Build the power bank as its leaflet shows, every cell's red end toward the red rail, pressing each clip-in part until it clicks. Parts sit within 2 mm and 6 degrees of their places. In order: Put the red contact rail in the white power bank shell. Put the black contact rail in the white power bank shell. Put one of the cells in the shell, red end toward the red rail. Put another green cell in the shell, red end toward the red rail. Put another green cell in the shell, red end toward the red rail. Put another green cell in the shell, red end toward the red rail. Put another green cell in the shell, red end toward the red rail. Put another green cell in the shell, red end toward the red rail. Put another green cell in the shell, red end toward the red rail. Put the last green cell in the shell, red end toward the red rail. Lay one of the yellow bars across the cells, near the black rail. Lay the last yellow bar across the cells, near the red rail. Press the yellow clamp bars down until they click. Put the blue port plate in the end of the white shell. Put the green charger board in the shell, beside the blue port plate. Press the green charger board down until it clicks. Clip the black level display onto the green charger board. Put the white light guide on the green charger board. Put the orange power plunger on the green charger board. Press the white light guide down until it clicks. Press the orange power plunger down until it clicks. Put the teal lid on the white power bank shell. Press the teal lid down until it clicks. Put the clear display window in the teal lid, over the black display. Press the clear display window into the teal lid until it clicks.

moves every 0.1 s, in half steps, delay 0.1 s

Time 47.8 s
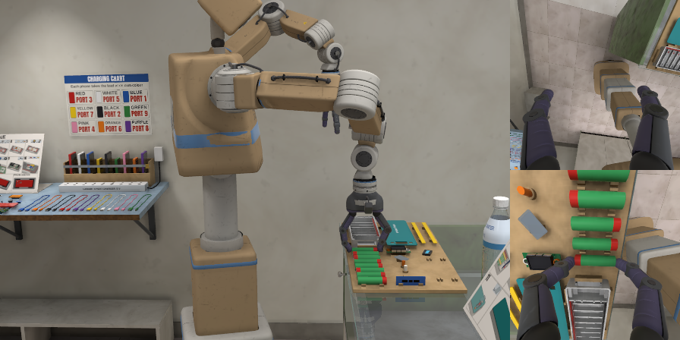C512 R567632635501600500400501508060t500461646i500538647e554531594 L561574762500600500516500401126t500575646i500426647e516486792

R497474505
R499458515
R500454536
R502464559e519476556
R507478581
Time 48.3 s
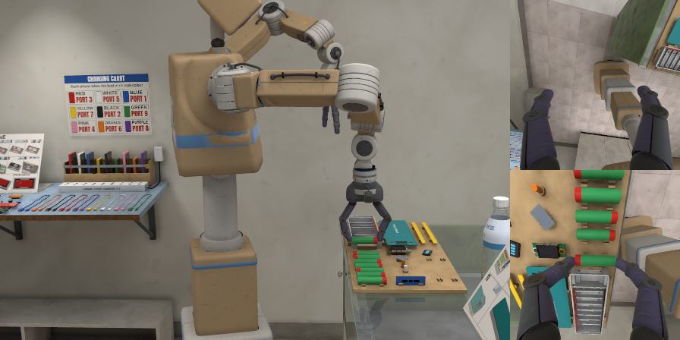C512 R568625639501600500400501508060t500462646i500538647e555527595 L560574762500600500516500401126t500575646i500426647e516485792

R508488597
R507494604
R508496606
R507498605
R507498605
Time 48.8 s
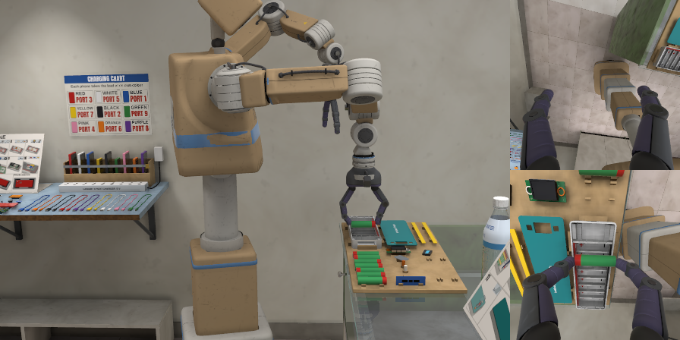C512 R571623664500600499400500508059t500462646i500538647e560526619 L561574762500600500516500401126t500575646i500426647e516485792

R508498602
R508500602
R506504589
R504508571
R503510544
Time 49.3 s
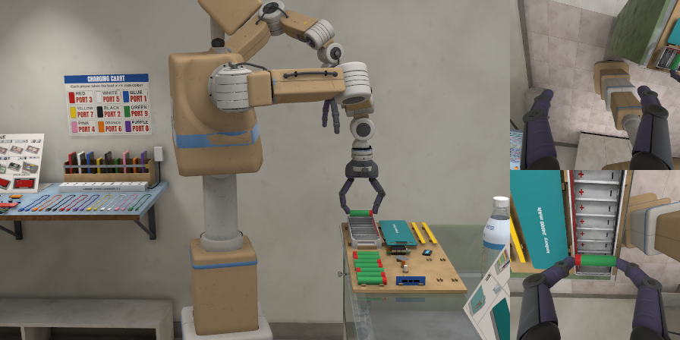C512 R574623691500600499400500508059t500462646i500538647e557529646 L560574763500600500516500401126t500575646i500426647e516485792

R500504518
hold
hold
hold
hold
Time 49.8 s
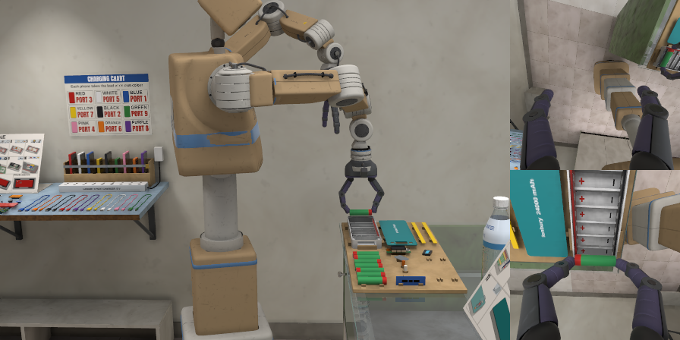C512 R575625697500600500400500508059t500462646i500538647e555531653 L560574762500600500516500401126t500575646i500426647e516485792

hold
R498498495
R497498492
hold
hold
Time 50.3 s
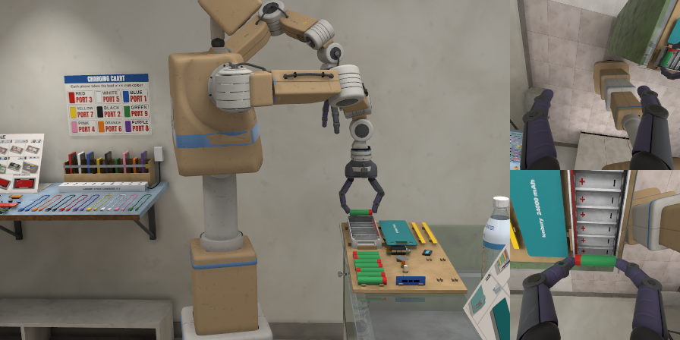C512 R575625697501600500400501508059t500462646i500538647e555531652 L560574763500600500516500401126t500575646i500426647e516485792

hold
R497504496500502500500
R499510497
R497512496
R497510496
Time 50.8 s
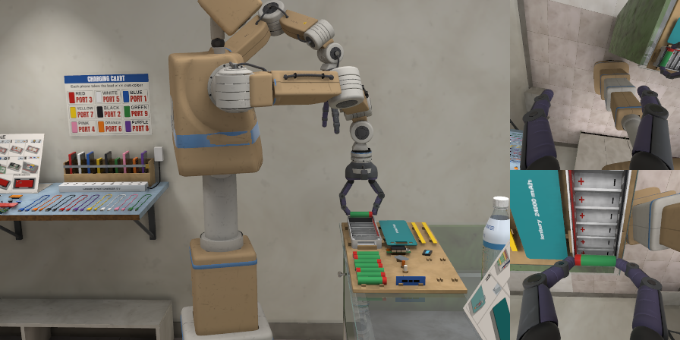C512 R575627697500600500400500509059t500462646i500538647e555532652 L560574763500600500516500401126t500575646i500426647e516485792

R497506496
hold
hold
Rt500506499i500492499
Rt500501500i500500501
Rt500498500i500502500
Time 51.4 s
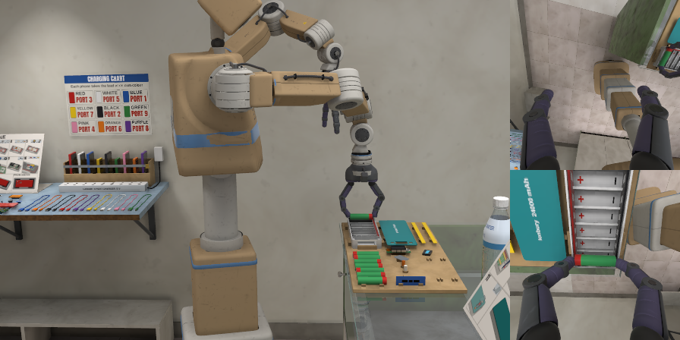C512 R575628697500600500400500509060t500461646i500538646e555533653 L560574763500600500516500401126t500575646i500426647e516485792

R496498498t500496500i500504500
Rt500495500i500506500
R497496496
Ri500502500
hold
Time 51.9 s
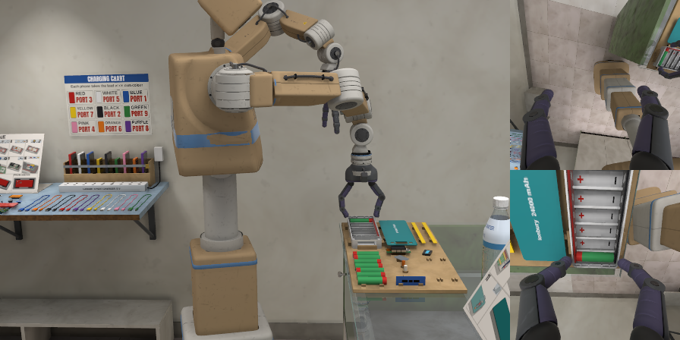C512 R575628697500600500400500509072t500456646i500544647e555533653 L560574763500600500516500401126t500575646i500426647e516485792

R497492496
R497484496
R495478487500506500500
R492478470498516499500
R492484447497536501500e516488457
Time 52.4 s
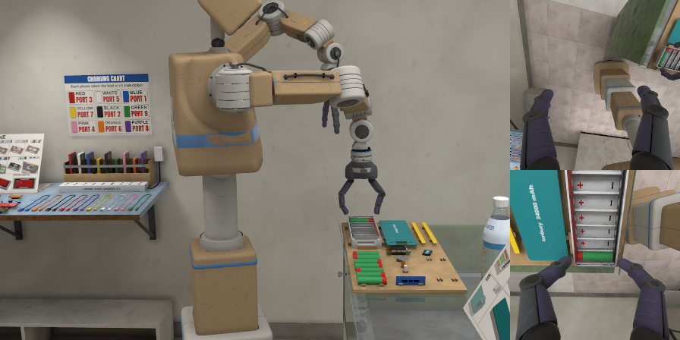C512 R575625695501600499401501512072t500455646i500544646e555532651 L560574763500600500516500401126t500575646i500426647e516485792

R492490425495566502500e518490444
R491494418493586505500e518492444
R489496421492596507500e514494449
R490498429492598507500e510496452
R491498431494598508500e509498444
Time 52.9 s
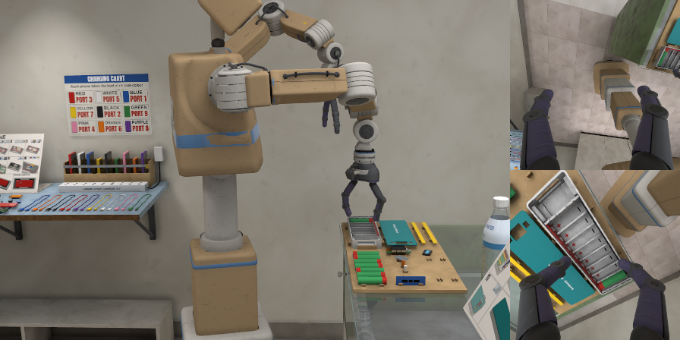C512 R572624677496600495432500573072t500455646i500544646e560529637 L561574762500600500516500401126t500575646i500426647e516485792

R493496437496594509500e506504441
R492498438497594510500e501506434
R493500437499598511500e501504425
R493498437502598510500e495506413
R490496438502596510500
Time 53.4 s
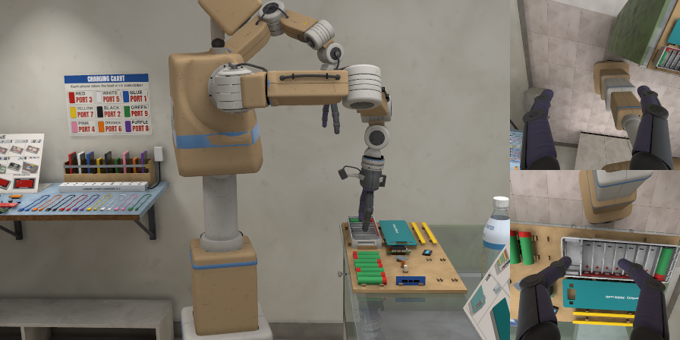C512 R571624660485599502514500599072t500455646i500544646e560529618 L561574762500600500516500401126t500575646i500426647e516486792

R489498437504596511500
R489498435506596510500
R490498433508596506500
R489500430508596506500
R488500423509596504500
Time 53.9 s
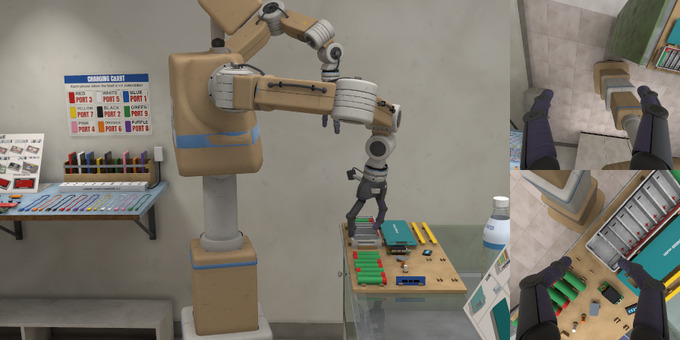C512 R568624643488597521585499552072t500455646i500544646e552534590 L561574762500600500516500401126t500575646i500426647e516486792

R487504422508586502500
R488510432506568501500
R491512454504546500500
R494504479
R496498498500504500500
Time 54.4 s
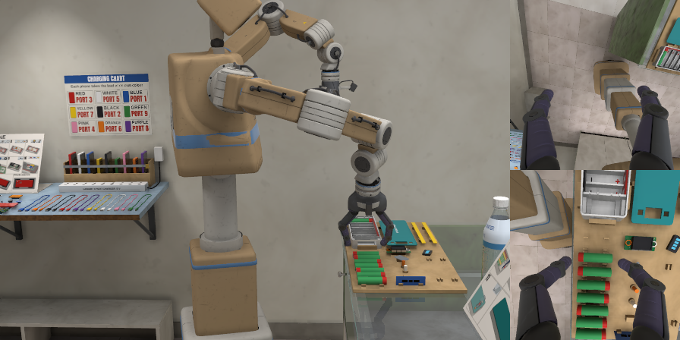C512 R566626627503595530600499492072t500455646i500544646e533537568 L560574762500600500516500401126t500575646i500426647e516486792

hold
hold
hold
hold
R496498505
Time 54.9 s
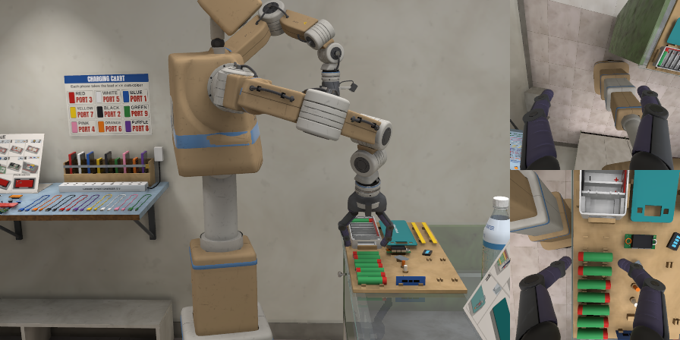C512 R566626627503595530600500491072t500455646i500544646e533538567 L561574762500600500516500401126t500575646i500426647e516486792

hold
hold
hold
hold
R499510502
R501522503
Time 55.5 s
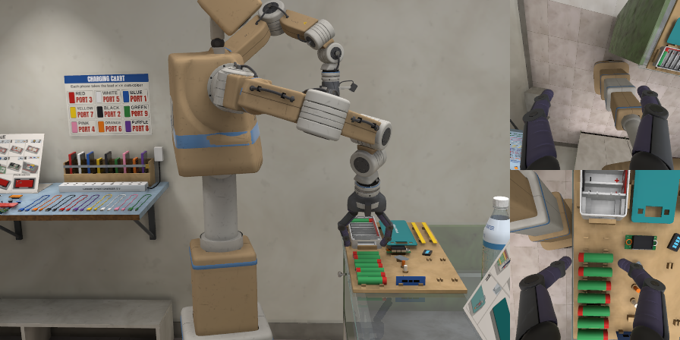C512 R566626627503595530600500492072t500455646i500544646e533538568 L561574762500600500516500401126t500575646i500426647e516486792

R501526503500498500500
R497524501
R497514501
hold
hold
